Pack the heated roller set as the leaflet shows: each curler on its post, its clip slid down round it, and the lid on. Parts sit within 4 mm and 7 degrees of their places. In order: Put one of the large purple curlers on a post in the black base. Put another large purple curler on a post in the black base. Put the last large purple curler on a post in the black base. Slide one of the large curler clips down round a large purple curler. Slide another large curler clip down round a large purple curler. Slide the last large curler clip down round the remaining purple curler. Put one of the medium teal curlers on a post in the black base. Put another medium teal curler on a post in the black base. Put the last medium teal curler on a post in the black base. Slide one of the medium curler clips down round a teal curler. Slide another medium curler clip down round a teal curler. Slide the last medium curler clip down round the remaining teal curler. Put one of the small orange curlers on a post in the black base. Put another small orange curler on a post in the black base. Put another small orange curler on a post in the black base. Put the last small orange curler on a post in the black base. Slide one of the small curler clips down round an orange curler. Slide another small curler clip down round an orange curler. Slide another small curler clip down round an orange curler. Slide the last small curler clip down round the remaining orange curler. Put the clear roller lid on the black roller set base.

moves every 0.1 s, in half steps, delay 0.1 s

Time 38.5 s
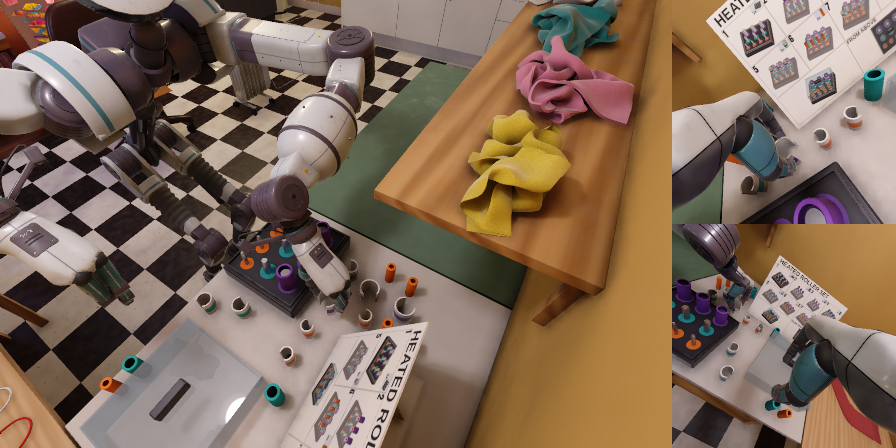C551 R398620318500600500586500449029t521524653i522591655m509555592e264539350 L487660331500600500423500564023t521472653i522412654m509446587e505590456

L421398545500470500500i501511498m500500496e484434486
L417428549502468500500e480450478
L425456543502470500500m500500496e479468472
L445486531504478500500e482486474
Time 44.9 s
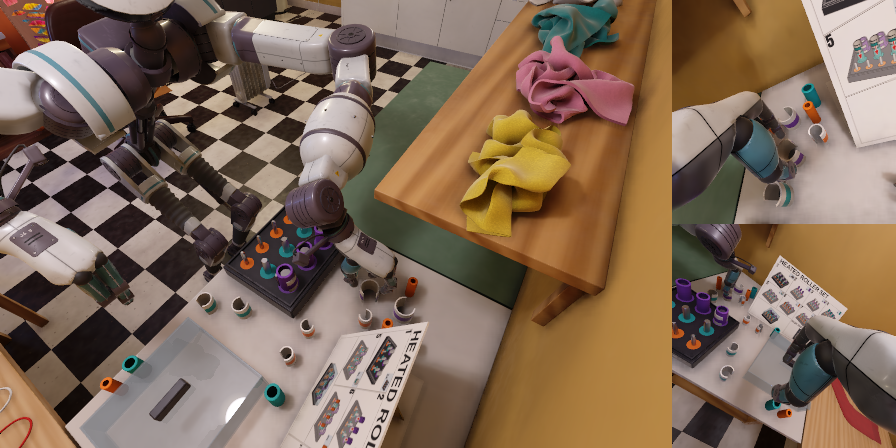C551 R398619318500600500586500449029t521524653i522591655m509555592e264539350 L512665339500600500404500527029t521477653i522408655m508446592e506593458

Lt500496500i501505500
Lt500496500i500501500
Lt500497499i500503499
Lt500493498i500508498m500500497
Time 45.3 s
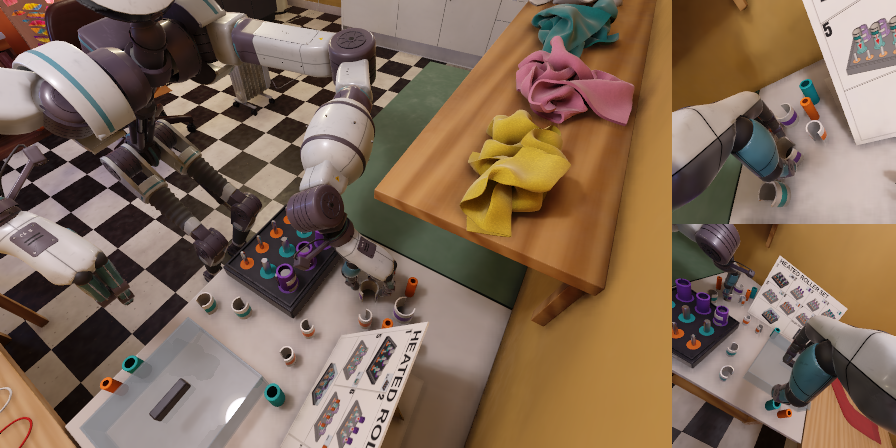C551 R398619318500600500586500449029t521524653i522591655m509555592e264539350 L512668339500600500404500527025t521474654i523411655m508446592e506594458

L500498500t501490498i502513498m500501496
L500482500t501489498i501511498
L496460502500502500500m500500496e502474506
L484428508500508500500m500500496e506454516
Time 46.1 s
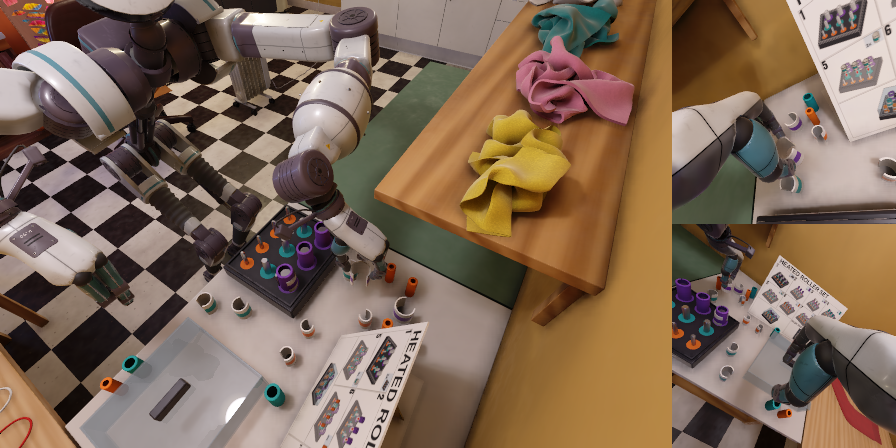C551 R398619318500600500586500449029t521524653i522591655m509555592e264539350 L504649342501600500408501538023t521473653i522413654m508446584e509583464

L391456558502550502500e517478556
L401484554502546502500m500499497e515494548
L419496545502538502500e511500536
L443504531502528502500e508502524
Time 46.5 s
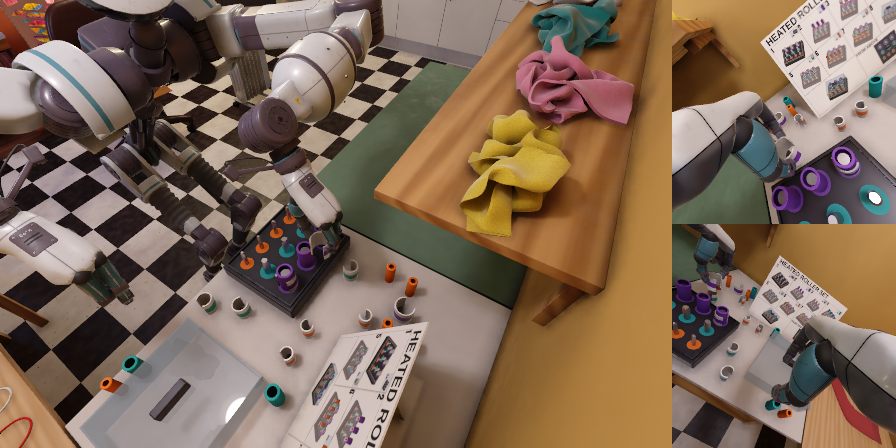C551 R397619318500600500586500449029t521524653i522591655m509555592e264539350 L483638353501600500425501567023t522473653i522413654m508446580e512576476

L466508517502516502500e506506514
L486506508e502504504
L496506502500502502500e502504504
L498504500500502502500e500498502
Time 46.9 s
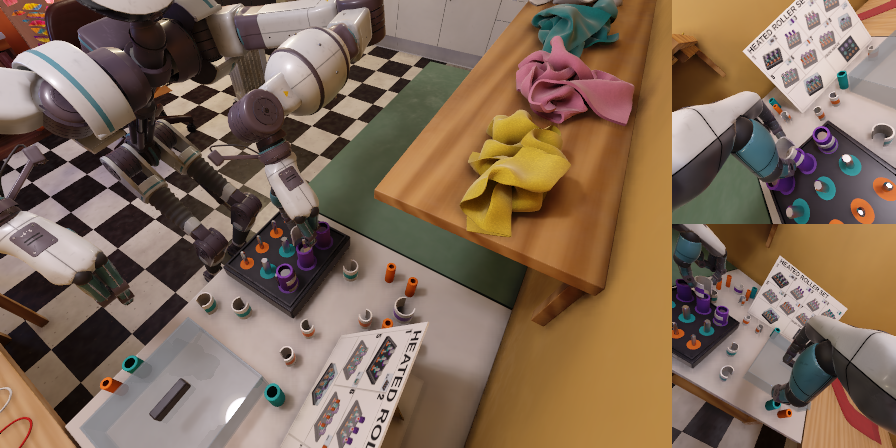C551 R398619318500600500586500449029t521524653i522591655m509555592e264539350 L474639358501600500435501576024t522473653i522413654m508445579e513577479

hold
hold
hold
hold
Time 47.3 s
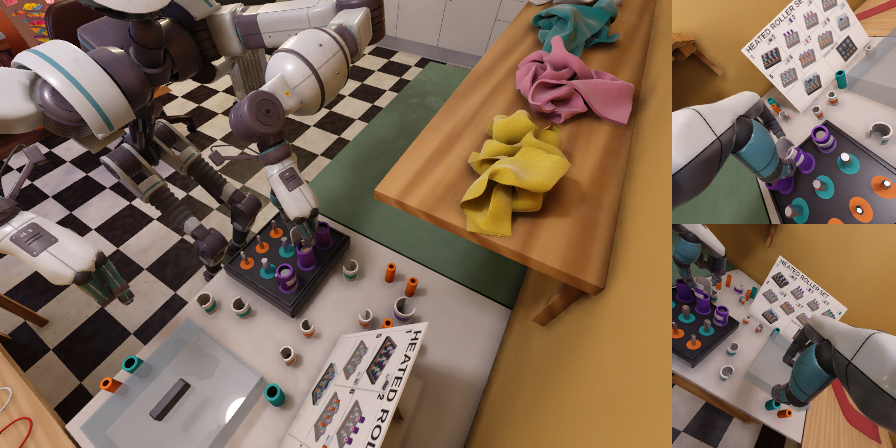C551 R398619318500600500586500449029t521524653i522591655m509555592e264539350 L474639358500600500436500577024t522473653i522413654m508445579e513577480

L502508500500498498500
L502514500
L502516498502498498500
L502512498
L500512500
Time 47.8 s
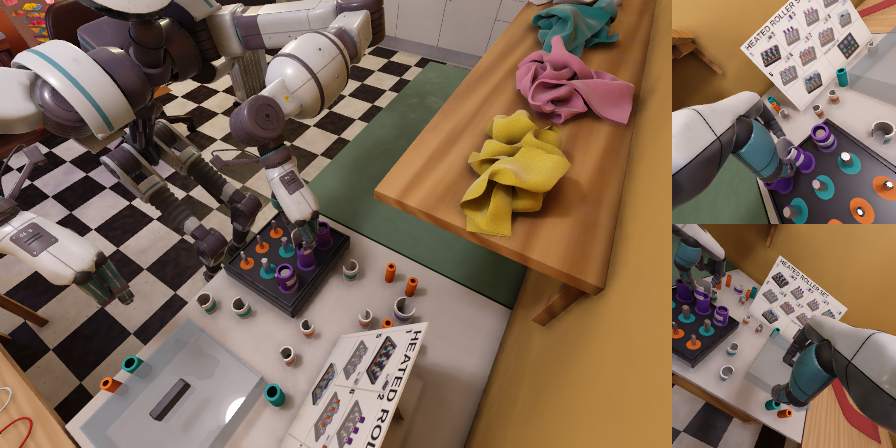C551 R398619318500600500586500449029t521524653i522591655m509555592e264539350 L474641358501600501435500576024t522473653i522413654m508445579e513578479

L500516502
L500526502
L500536500
L500542500
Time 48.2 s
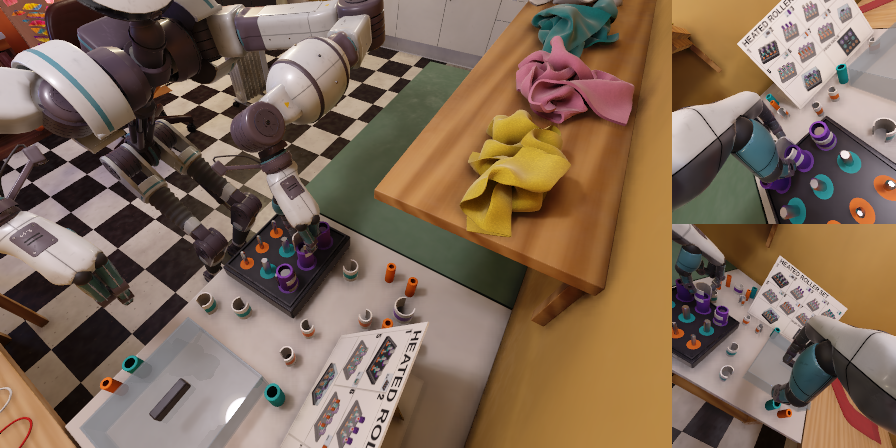C551 R398619318500600500586500449029t521524653i522591655m509555592e264539350 L474645358502600501435500576024t522473653i522413654m508445579e513580478

L500542500e502518498
L500538500498500500500
L500532500
L500524500
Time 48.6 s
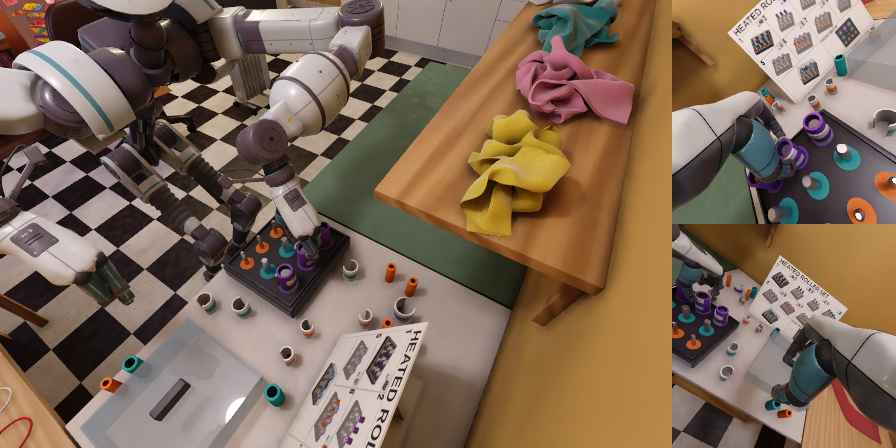C551 R398620318500600500586500449029t521524653i522591655m509555592e264539350 L474654358502600501435500576024t522473653i522412654m508445579e513585478

L500518500
hold
hold
hold
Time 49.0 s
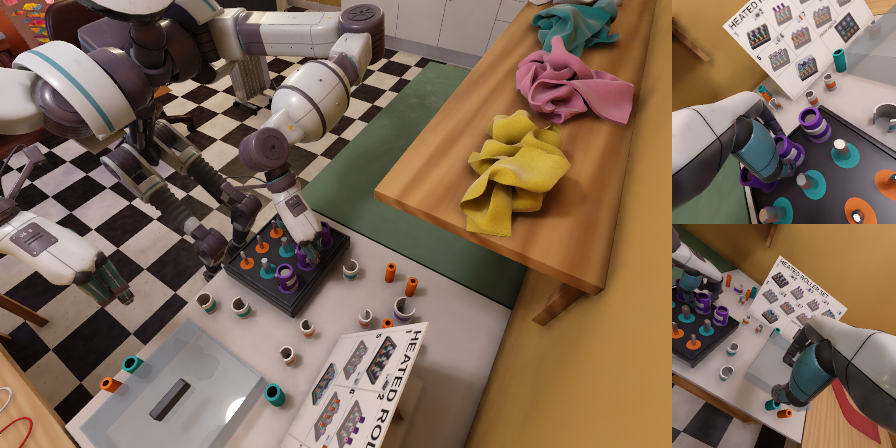C551 R398619318500600500586500449029t521524653i522591655m509555592e264539350 L474658358502600500434501576024t522473653i522413654m508445579e514587478

Lt501492499i501508499
L500500500t500497500i500503500
Lt500501500i500499500
hold
L500500500t500501500i500499500
L500496500t500501500
L500482500t500503500i499497500
L504464498t500506500i499494500m500501504e496474498
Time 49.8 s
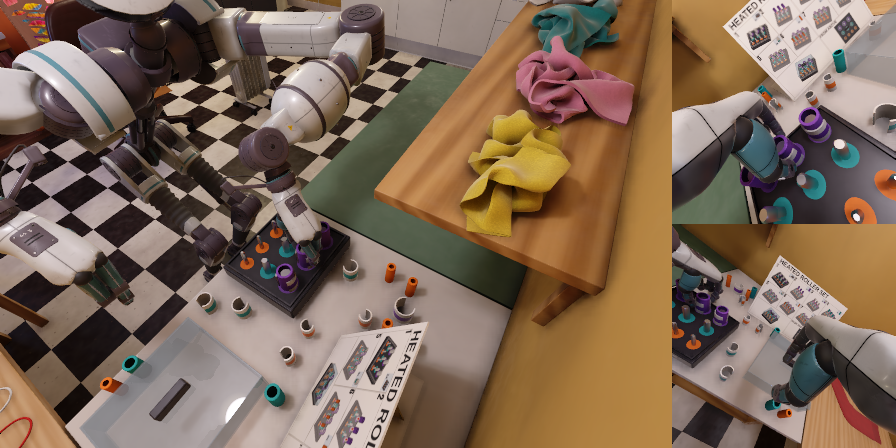C551 R398619318500600500586500449029t521524653i522591655m509555592e264539350 L474657358502600500434501576027t521475653i522410655m508445579e514587478

L516442490504500496500t500505500m500500507e494458494
L532432479506498492500m500500507e488452482
L557452463512494488500m500500508e483456466
L579478447514494484500i500499500m500500507e477466450
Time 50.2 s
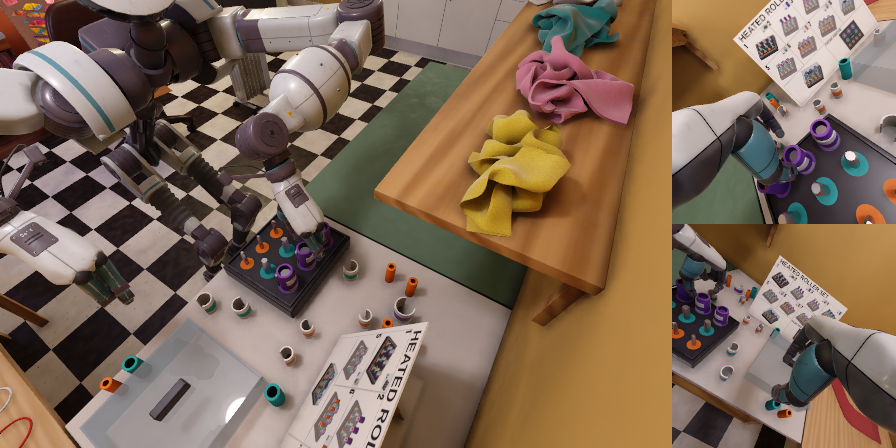C551 R398619318500600500586500449029t521524653i522591655m509555592e264540351 L478647356504600503434501575035t521480653i521405655m508445585e513580476

L599496436518492480500m500500505e471474435
L609504430520492478500e465488421
L613512426520492476500m500500501e460498411
L613526426520490474500e454508407
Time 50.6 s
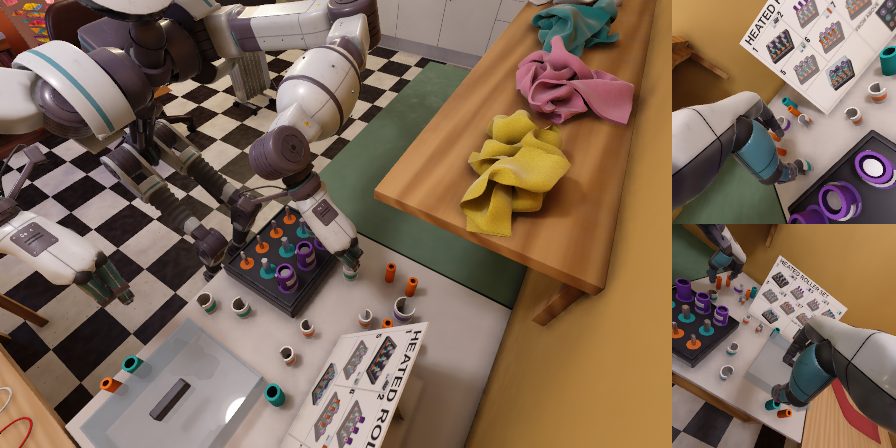C551 R398619318500600500586500449029t521524653i522591655m509555592e264539350 L498644344516597516430499571035t521481653i521404655m508446592e507575464

L609542430520492476500e450524403
L599556436518494478500e448534407
L579564449514496482500e457554427
L555560465508498486500e473572450
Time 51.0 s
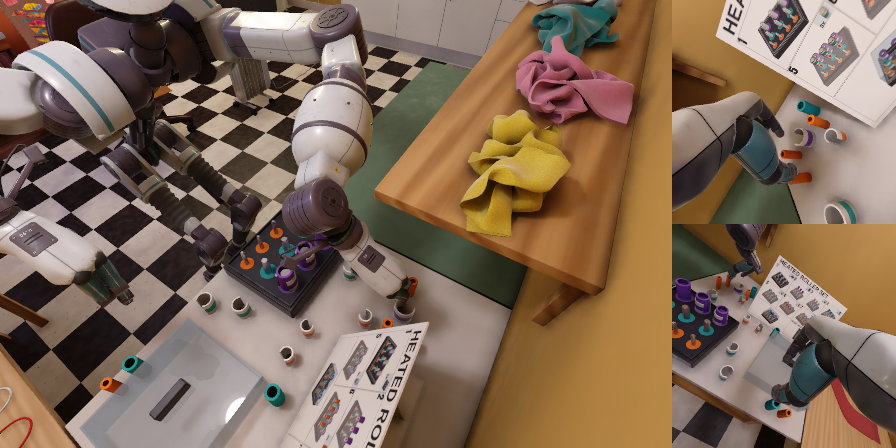C551 R398619318500600500586500449029t521524653i522591655m509555592e264539350 L522651331527590533425498567035t521481653i521404655m508446593e497579444

L530542483502498490500e488562476
L512528494500500494500e498544494
L502514498e502526500
Le502518500
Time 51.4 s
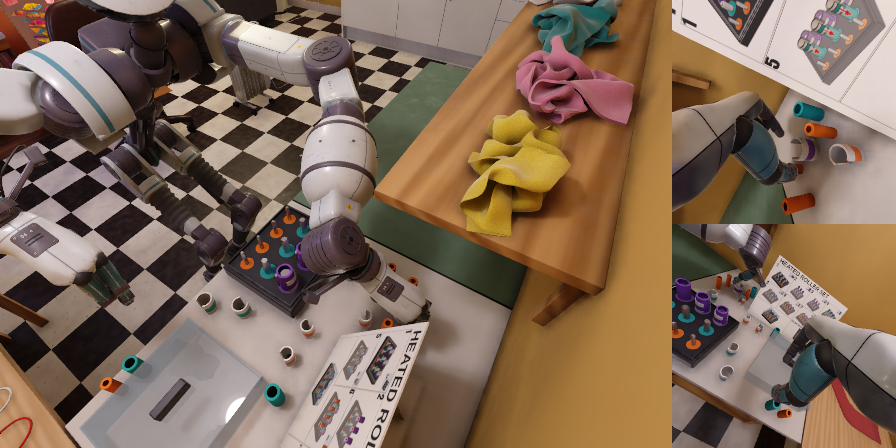C551 R398619318500600500586500449029t521524653i522591655m509555592e264539350 L530661327532587538424499565035t521481653i521404655m508446593e493591437

hold
hold
hold
hold
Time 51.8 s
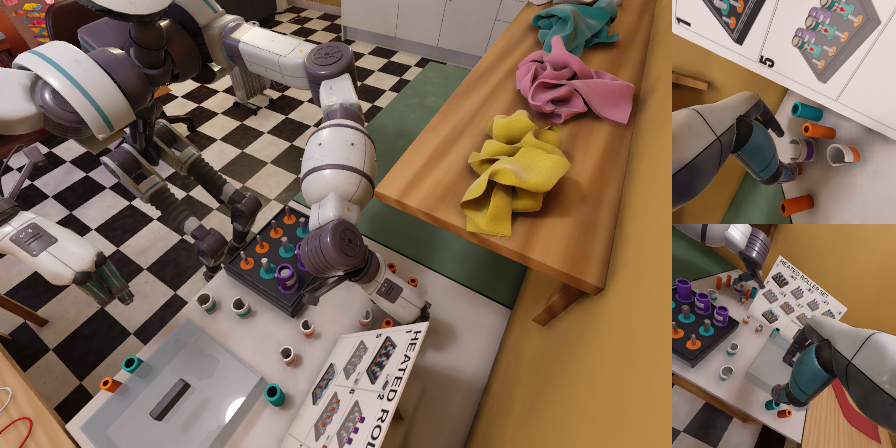C551 R398619318500600500586500449029t521524653i522591655m509555592e264539350 L530661326533587538424500565035t521481653i521404655m508446593e493593437

L500514498t500498500i500502500e500524500
L500526498t500495500i500505500e500546498
L500536498e500556502
L500532500t500496500i501505500e500550502
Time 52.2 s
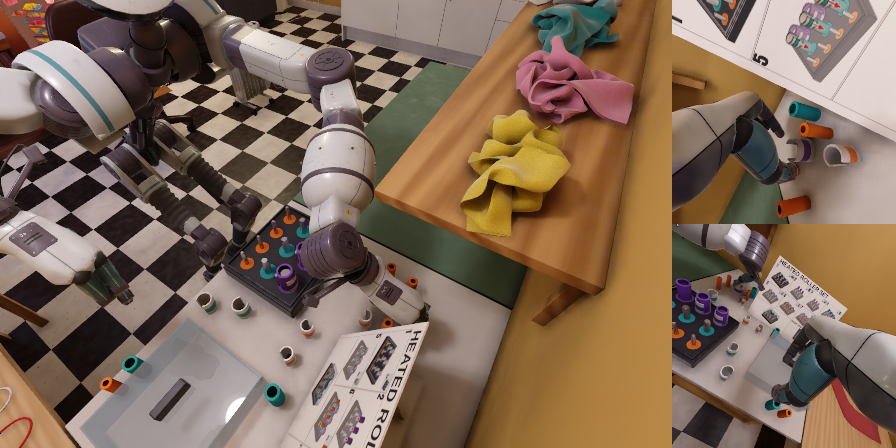C551 R397619318500600500586500449029t521524653i522591655m509555592e264539350 L530664326532587538424500565033t521479653i521405655m508446593e493598437

L500520500t500496500i501505500e498532500
L500506500i501505500
Lt500497500i500505500
Lt500501500i500501500
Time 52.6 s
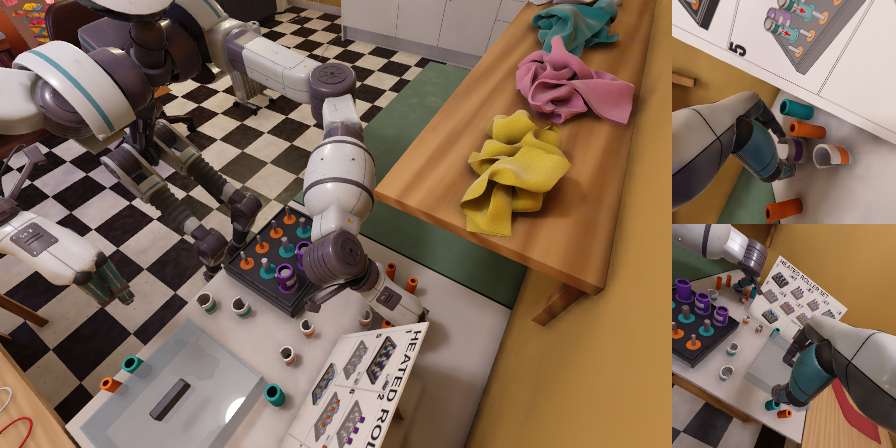C551 R398619318500600500586500449029t521524653i522591655m509555592e264539350 L530668326532587538424500565025t521474653i522411655m508446593e493605437

Lt500495499i500504499m500500499
L500498500t501491498i501509498m500501496
L494484502500504500500t501488498i501511498e508506512
L488462504500512500500m500500496e518506524
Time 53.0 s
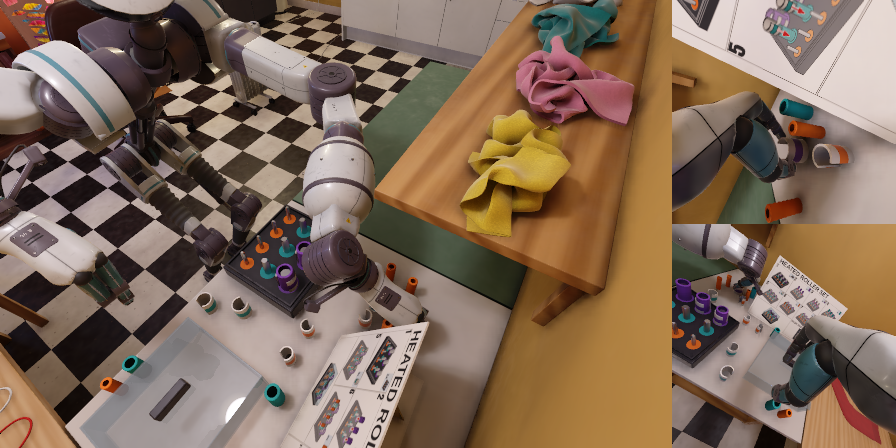C551 R398619318500600500586500449029t521524653i522591655m509555592e264539350 L530668326533586538424500565024t521474653i522413655m508446592e493605437

L480436508500526500500t501489498i502511498m500500496
L470420509500540500500m500500496
L460434513500552500500m500500496
L452458515500560502500
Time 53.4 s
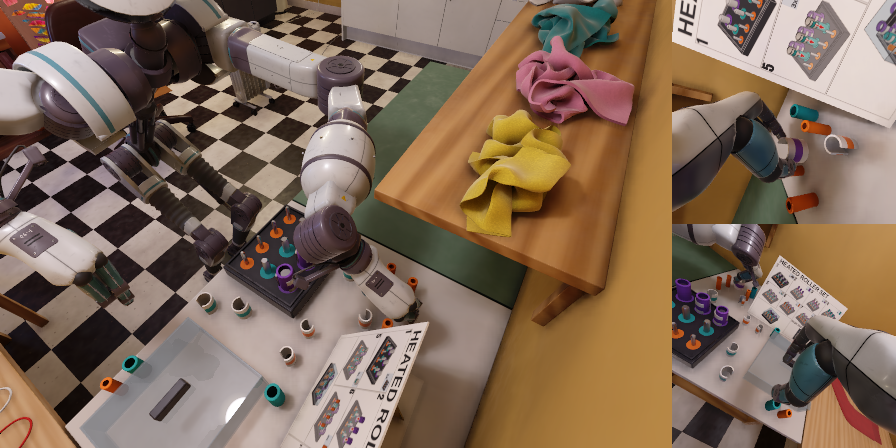C551 R398619318500600500586500449029t521524653i522591655m509555592e264539351 L526656327539586531437500578023t521473653i523413655m509446586e499602445

L450484515502564502500i501511498m500500496e541492573
L450496515502564502500e537496573
L450502515500566504500e533502571
L452504517500566504500m500499498e529508567
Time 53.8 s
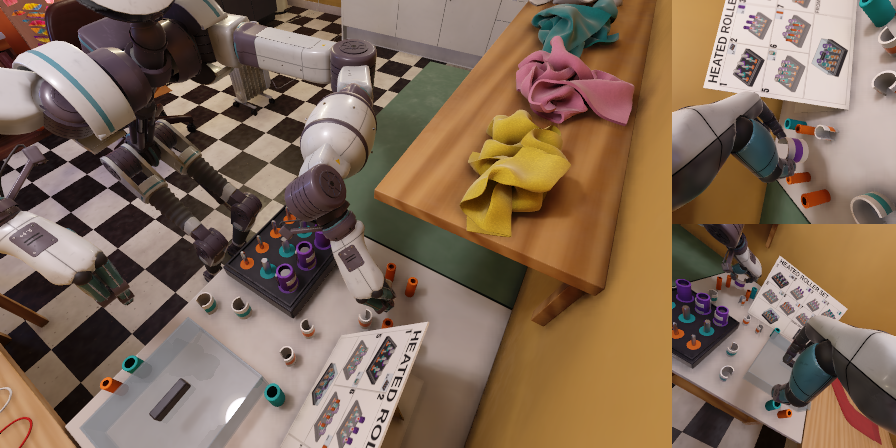C551 R398619318500600500586500449029t521524653i522591655m509555592e264539351 L516650329550586511478500598023t521473653i523413655m509446581e507600460

L454502517500566504500e525506562
L452504517500566504500e521504556
L454502515500566504500m500499499
L456502515502566502500
